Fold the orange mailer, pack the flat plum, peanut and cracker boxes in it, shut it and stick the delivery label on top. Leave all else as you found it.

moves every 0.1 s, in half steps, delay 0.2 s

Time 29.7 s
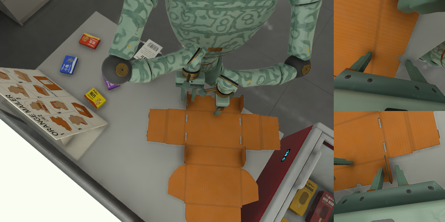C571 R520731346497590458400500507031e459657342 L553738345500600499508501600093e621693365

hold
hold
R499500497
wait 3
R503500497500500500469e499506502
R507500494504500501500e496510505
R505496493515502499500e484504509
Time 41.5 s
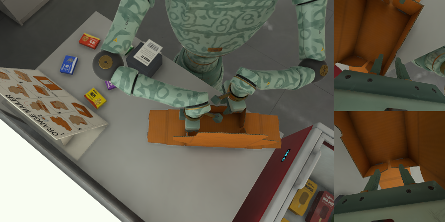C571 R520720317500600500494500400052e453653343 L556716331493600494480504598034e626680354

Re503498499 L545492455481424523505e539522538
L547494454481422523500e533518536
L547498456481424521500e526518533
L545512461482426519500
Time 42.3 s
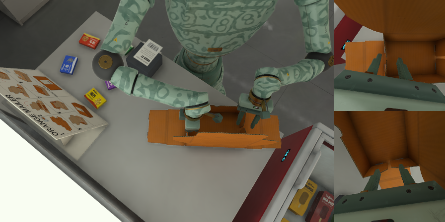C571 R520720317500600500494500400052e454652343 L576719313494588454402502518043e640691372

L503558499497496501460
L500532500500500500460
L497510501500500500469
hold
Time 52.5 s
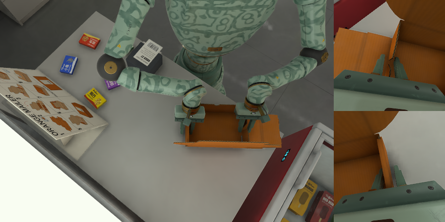C571 R518735311496588453400497503030e452666349 L578733313498586450400500505026e640694377

R500532494491502495500
R498532495491502496500
R498532495
hold
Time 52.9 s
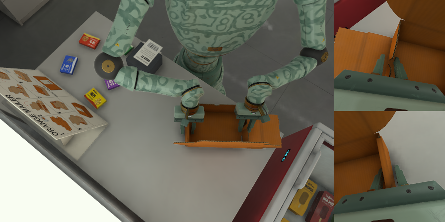C571 R519735311501589454400503503030e451665349 L578734313498586450400500505026e640694377

hold
hold
hold
L500500496
L500500494
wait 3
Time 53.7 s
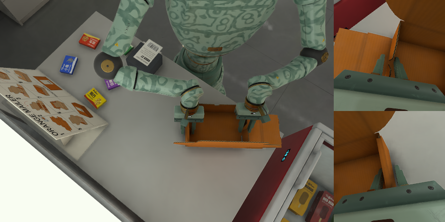C571 R519735311502589454400504503030e450665350 L578733312498586450400500505026e640694377

R496510494492502505486 L501476498
R498490495490502509470 L503448499e506488485
R500482494 L507424498502500501500e507480475
R501482496 L512414502504500500500
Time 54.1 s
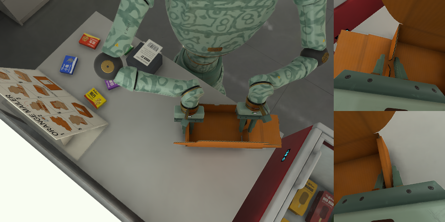C571 R519735311500589454400502504009e451665349 L578730312498586450400500505026e640694376

R500488500 L509444504
R500494500 L502482501
hold
L500500500
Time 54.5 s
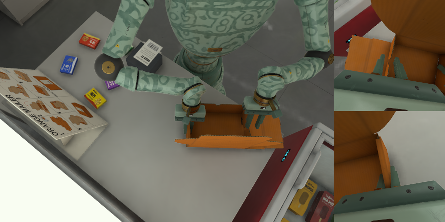C571 R519732311498587450400500504008e451665349 L580716312498587451400500505026e641690371

hold
R499500502 L506500502502500501492
R491500501 L541500505517500500500
R482500502 L578500508532498499492
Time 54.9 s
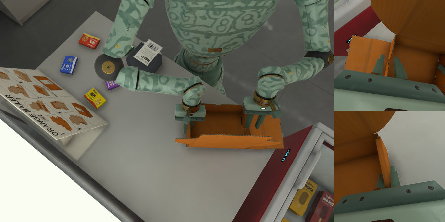C571 R519732311498586450400500504008e451665349 L580716312498588452400500505025e641690371

R470500501 L595512508539498498500
R459498502 L596530506541498494497
R463500503 L590550500537498493500
R476502502 L577564493531498490495
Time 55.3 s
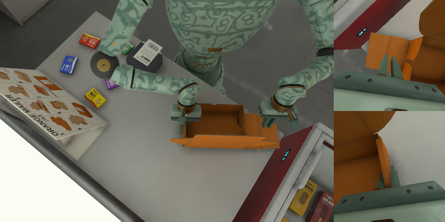C571 R514732311498586450400500504008e448664350 L597718313499597474400500504004e650684372

R489506502 L565572492527498491500
R496508500 L550570493520500493500
R498506499 L529558496510500495500
L509542499
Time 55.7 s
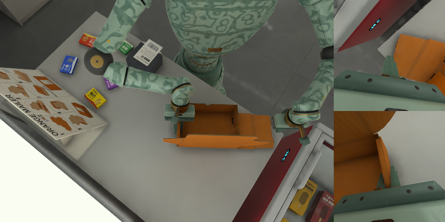C571 R509733311498587450400500504008e443664353 L614734312506600499400506503000e652682372

L501522503
L499508502
R502500501
hold
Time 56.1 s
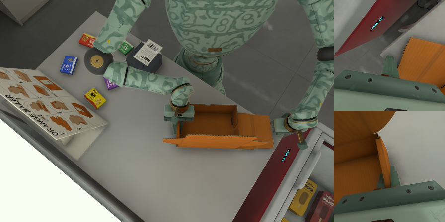C571 R509734311498587450400500504008e443664354 L615739312506600500400506503000e650684373

L496508500
L481504495500500500500e482510496
L463502490500502504500
L463502490
L476500495498500506500
L487496500499500508500
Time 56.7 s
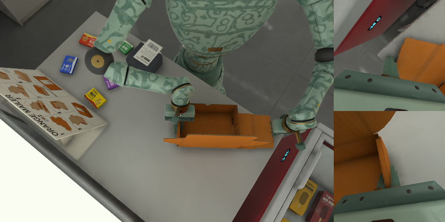C571 R509734311498587450400500504008e443664353 L612739311505600501400505504000e648685371

L491492501498500512500
L489488500494500521500
L487482501492500533500
L486478503489498547500
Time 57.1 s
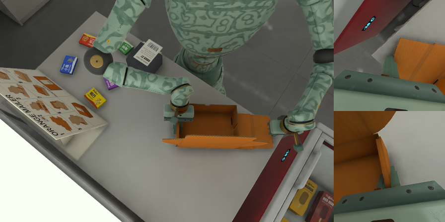C571 R508734311498587450400500504008e442664354 L610738310498600500400498504000e649685372

L485474501486496555500
L482470502483494558500
L482468502484492560500e515524561
Re505496493 L480470501486490559500e501528554
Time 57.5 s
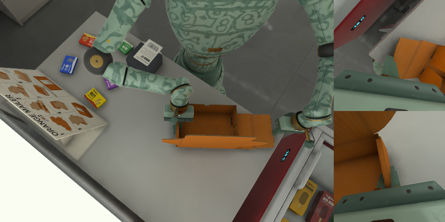C571 R508734311498587450400500504008e442664354 L608733310464593491407465504000e656687383

L478474500487490551500
L487484501493494529500
hold
L496498500499500502500
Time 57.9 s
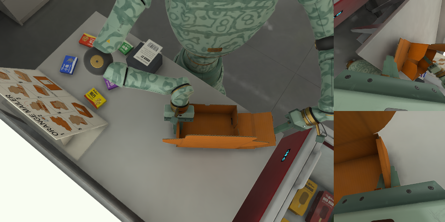C571 R509734311498587450400500504008e443663353 L604728310433571479427432503000e656692392

hold
L496496500499500502500
L485488499500500506500
L473482498500500511530
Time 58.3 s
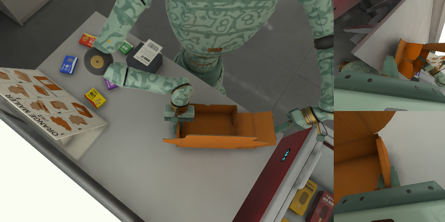C571 R509734311498587450400500504008e443663353 L604727310432570479428431503000e656692393

L465480497500500511500
L462480499500500511540
L454480498501500509530
L439484496500500504540
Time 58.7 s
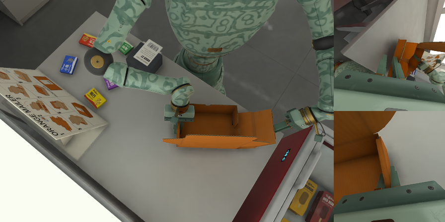C571 R509734311498587451400500505008e443663353 L598723310427565479433426503040e654693391

L431484495499500502500
L426488498e464516482
L422494498e456520481
L419498499500500500491
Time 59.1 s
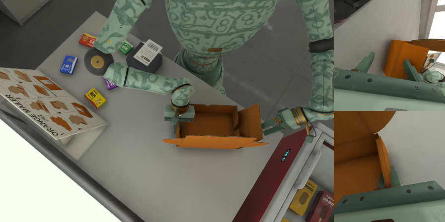C571 R509734311498587450400500505008e443663353 L585720309425562479436423503080e648695387

L431498502497498501500
L445496503496494500487
L460498504493494480500
L475506503490494458496e480496473
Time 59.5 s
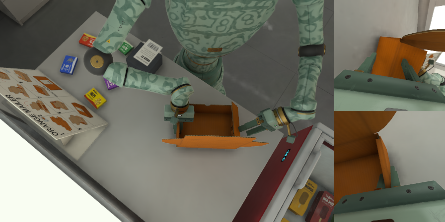C571 R509734311499587450400501505008e443663353 L569719309425562477436423503058e640699385

L487510501488492446500e476494467
L493514502487490444497e470496465
L497518501485492449500
L500520500485494456497
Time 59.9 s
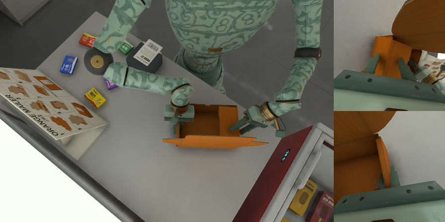C571 R509734311498587450400500504008e443663353 L564720309444577470418442504053e637698381

L501530503486494456500
L503540503488496459493
L505550504491498462500
L509562505494500464500
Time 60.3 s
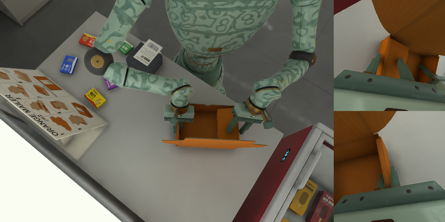C571 R508735312497589455400500506008e443663352 L564722308477586454403476504041e628699375

L512570502501500458500
R501500498500500500500 L500502496503500503500
hold
R501500498
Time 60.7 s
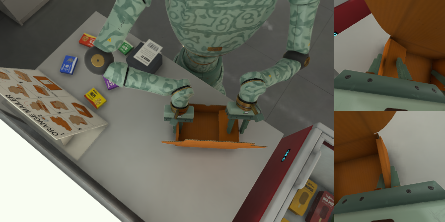C571 R508735312497589455400500506008e444663352 L565722308495584445400496503040e624699375

hold
hold
hold
R498494495495498509510
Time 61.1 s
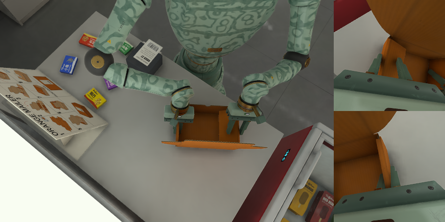C571 R508735312497589455400500506008e443663353 L564722308488584448401488504040e626700376

R495490490490496515505
R495496492492496514500
R495500496496500509500
R496508499
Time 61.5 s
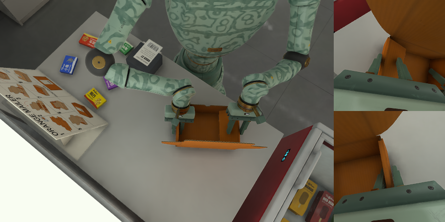C571 R508734310493587451400494504013e445663351 L564722308488585448401488504040e626700376

R498516499499500502500
R498522499
R498528499
R496532499
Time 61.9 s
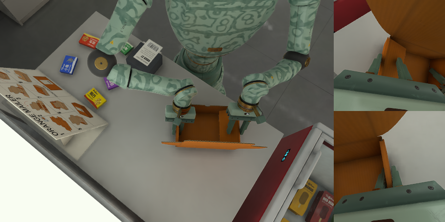C571 R508734310491586451400492504014e446663351 L564722308488584448401488504041e626699376

R496534499
R497534497
R497536497497500501510 L499502497502500501500
R500536496496500499500
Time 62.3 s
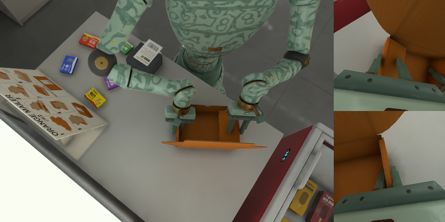C571 R508735310491587452400492504014e446664351 L564722308488584448401488504040e626699376

R500536496493500495514
R502534494492500493500
R502532494492502493500
R500532494491502495500
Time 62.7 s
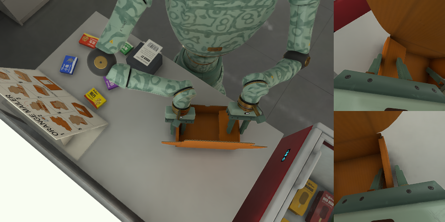C571 R509736311495588454400496503030e445663352 L564722308488585448401488504040e626700376

hold
hold
R496532494490502503500
hold
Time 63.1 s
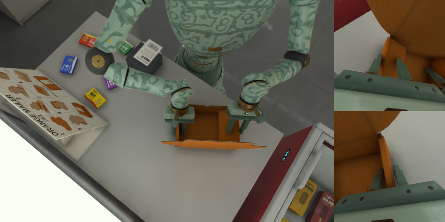C571 R509736311499589454400501503030e444663353 L564722308488585448401488504040e626700376

R496532494
hold
hold
R489534494491502512512e518516496
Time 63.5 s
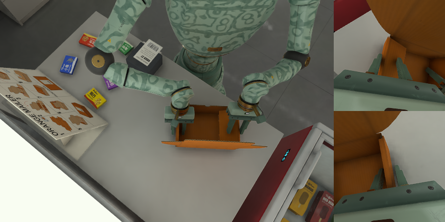C571 R509736311499589454400501503030e444663353 L564722308488585448401488504040e626700376

R485536494492502522520
R483536494491502524500
R483538494491502524500
R483540494491502524500
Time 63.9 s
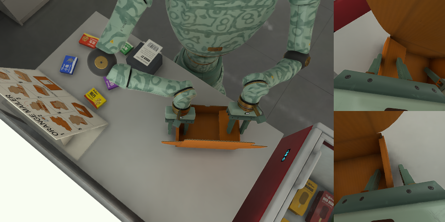C571 R508736311490588454401490503050e447663350 L564722308488585448401488504040e626699376

R481542495493504525500
hold
R482544496492506514500
hold
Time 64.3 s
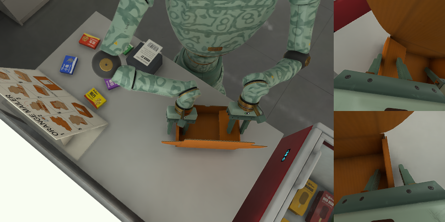C571 R507735311483587453402481501051e450664349 L564722308488585448401488503040e626699376

L499502497
L499502497502502501504
R484536496494506504500 L500502500513506500500
R491528496493506495489 L502502501520512503500e509486482
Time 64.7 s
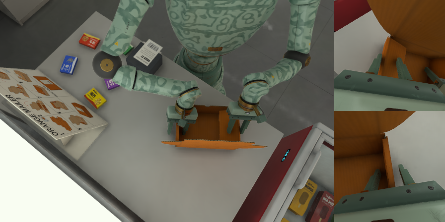C571 R507735311483587453402481501051e450664349 L564722308487585448401487504045e626699376

R495520496493506491500 L504502500515510516500
R500512496493504485482 L509500499508504531511
R502508494492502482500 L507496498507502556500
R502506494491500484500 L503490497506502575503
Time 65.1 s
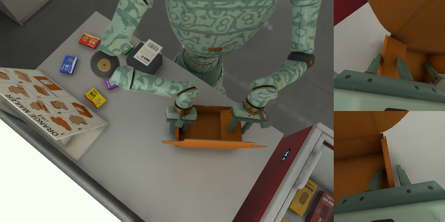C571 R508735311490588454401490504030e447664351 L566722309473587459404474508055e631698376

R500506496 L500488496503500567500
R497508497495500496500 L494490498501498548500
L490494498
L487500500
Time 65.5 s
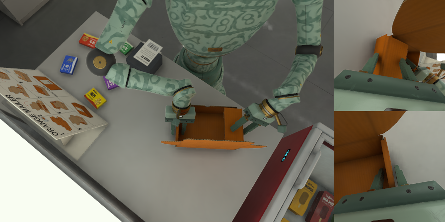C571 R509735310496587451400498504030e444664352 L566719309436567462426433506059e640700387

L492502499501500498500
hold
hold
hold
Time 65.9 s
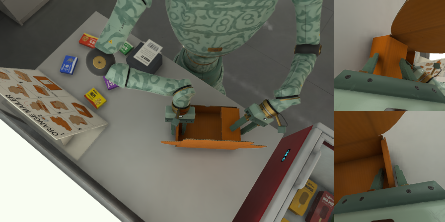C571 R509735310496587451400498504030e444664352 L564719309435566462427432506059e640700387

hold
L496502500
L495502502
hold
L497502501
hold
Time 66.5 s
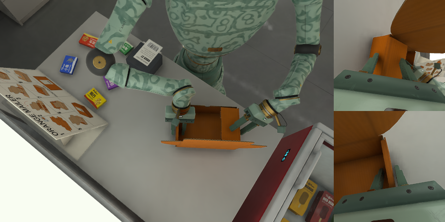C571 R509735310496587451400498504030e444664353 L564719309435566462427432506059e639700387

hold
L494502500500500496500
L489504500499500487494e483504489
L489508502498500465500e475500471
L487514501498500448500e466494455
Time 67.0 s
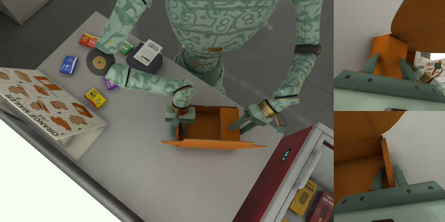C571 R509735310496587451400498504030e444664353 L563720309437568462425434506059e638700386

L489518500496498449500
L492520499493498455494
L496524500493500461500
L494530500494500464492
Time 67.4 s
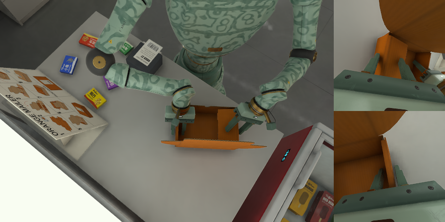C571 R509735310496587451400498504030e444664353 L563723309465584458407465507047e630699378

L498534499493498467493
L496538500491500473500
L501532498493500467500
L505522493497500463500
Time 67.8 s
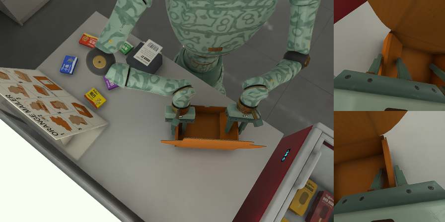C571 R509735310496587451400498504030e444664353 L563727309487587453401490508040e625700376

L507512494499500468500
L507508498498500476490
L507504498500500487500
L504504500501500496490
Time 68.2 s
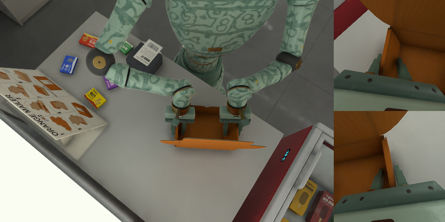C571 R509735310496587451400498504030e444664353 L564731308511585449402518508040e616700374

L506502500500500500490
L506502500500500504490
L503502499501500509490
L500502500502498511500
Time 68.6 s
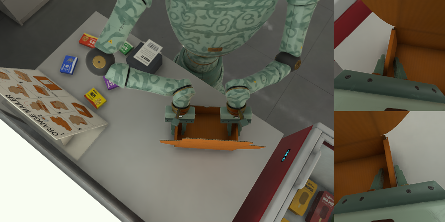C571 R509735310496587451400498504030e444664353 L566731308513585449402520508022e618700374

L500502500501498509500
L500502500501500509495
L498502499501500513500
L498504499501498513500e518496503
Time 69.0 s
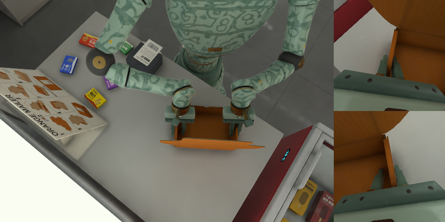C571 R509735310496587451400498504030e444664353 L566731308505586450401511509013e621700375

L498502499502498507500
hold
hold
L502504501500500494505
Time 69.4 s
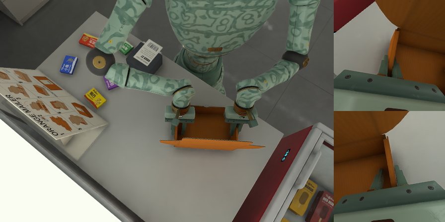C571 R509735310496587451400498504030e444664353 L566731308497587451400501508009e625700376

L504508500499500487500
L505514498500500487500
L503520499501500492500
R494510498497500501500 L503520499
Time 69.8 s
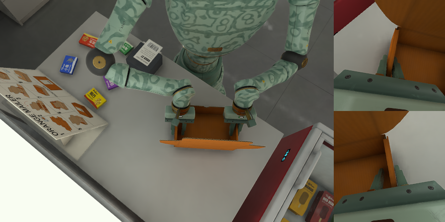C571 R509735310496587451400498504030e444664353 L566732308502587450401507508014e623700375

R494512498499500504504 L503520499
R494516498498500506500 L503522499500500500497
R494522498498500506506 L501526498500500500509
R494526498498500506500 L503530499
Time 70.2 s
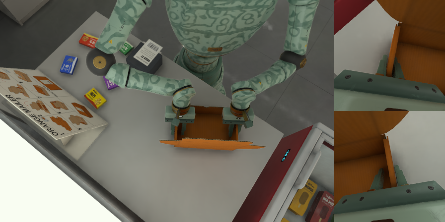C571 R509735310494587451400496504034e445664352 L567735308504587450401509508014e622700376

R493530497497500507500 L501532498
R493530497497500507500e510510497 L501532496
R493532497496500505500 L501534496496500499516
R493530495494500504500 L504534495495500496500
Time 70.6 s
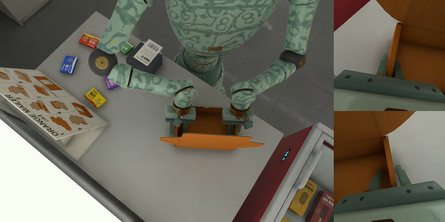C571 R508735310490587452400491504040e447663351 L567736308504588452401508508014e622700375

R493528495493500506500 L504534495493500495510
L507532494491500490500
L507532494490500488500
R496528494 L505532493490500492500
